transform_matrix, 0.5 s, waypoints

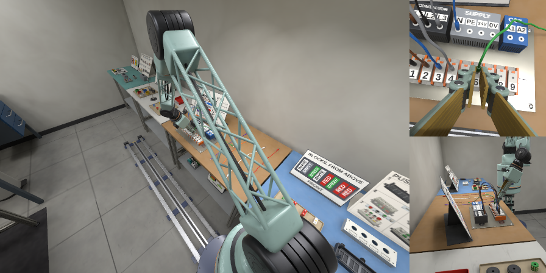R 888 -14 99, 18 -48 -86, -93 -36 1, 8. Base. Head -20 44. Camera 57 182 861, 67 -25 -70, -34 -94 0
matrix: 0.313 -0.933 0.178 0.888 -0.802 -0.360 -0.476 -0.014 0.508 0.006 -0.861 0.099; gripper: 0.008
base: 0.000 0.000 0.000
head: -0.351 0.769

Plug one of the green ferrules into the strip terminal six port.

matrix: 0.312 -0.932 0.182 0.888 -0.798 -0.361 -0.482 -0.014 0.516 0.005 -0.857 0.086; gripper: 0.000
